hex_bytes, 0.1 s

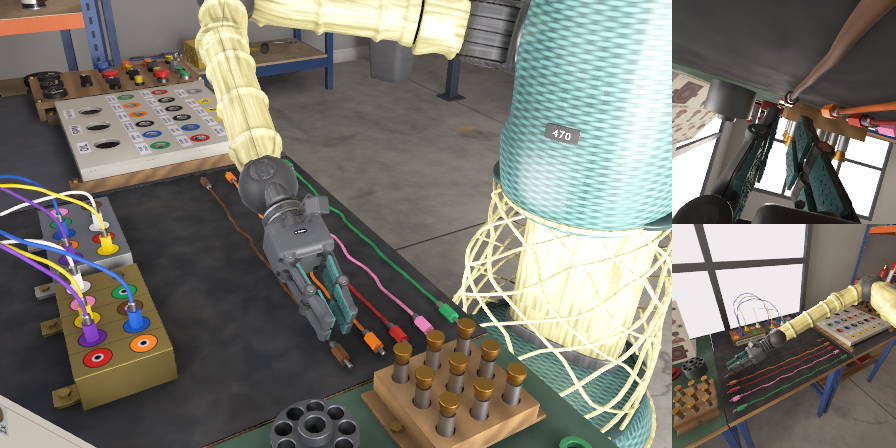R -1 480 585, 42 37 -83, 89 1 45, 19. Base. Camera 531, 0 51 86, 100 0 0

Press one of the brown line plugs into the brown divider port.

82F7F4811831801816D3C800800800
